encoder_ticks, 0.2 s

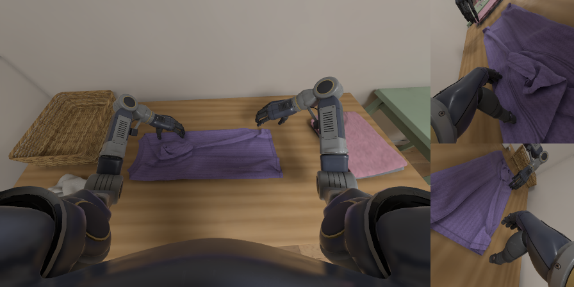R joints 45 47 -40 79 69 -99 -86, 524 -245 905, 26 1 -96, -3 100 0, 83, tips 15 -3 124, 21 96 126, 4 96 125, -12 96 122, -28 96 107. L joints 41 42 -44 69 66 -95 -78, 507 219 821, 1 -2 -100, -11 99 -2, 96, tips 15 10 123, 22 -104 124, 4 -104 125, -13 -104 122, -28 -102 104. Torso joints 561. Base. Head 0 58. Camera 103 0 1408, 53 0 -85, 0 -100 0
2555,2586,1596,2949,2838,918,1070,83,15,-3,124,21,96,126,4,96,125,-12,96,122,-28,96,107,2518,2531,1550,2839,2804,969,1157,96,15,10,123,22,-104,124,4,-104,125,-13,-104,122,-28,-102,104,561,0,0,2048,2049,2708

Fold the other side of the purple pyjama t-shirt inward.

2555,2586,1596,2949,2838,918,1070,83,15,-2,124,21,96,125,4,96,125,-12,96,122,-28,97,106,2505,2546,1554,2814,2808,976,1150,96,15,10,123,22,-104,124,4,-104,125,-13,-104,122,-28,-103,104,561,0,0,2048,2048,2708
